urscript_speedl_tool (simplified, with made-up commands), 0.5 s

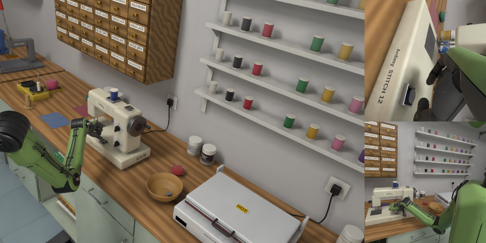R -308 888 1317, 63 71 31, -44 0 90, 15, tips 17 26 107, 17 68 108, 6 43 74, -10 40 66. Camera 984, 7 49 87, 99 -13 0

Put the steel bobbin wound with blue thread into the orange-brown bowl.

speedl(in_tool([0.010, -0.001, 0.047, 0.01, 0.00, 0.01]), a=5)
rq_move(215)
set_thumb([0.000, 0.000, 0.000])
set_index([0.000, 0.000, 0.000])
set_middle([0.000, 0.000, 0.000])
set_ring([0.000, 0.000, 0.000])
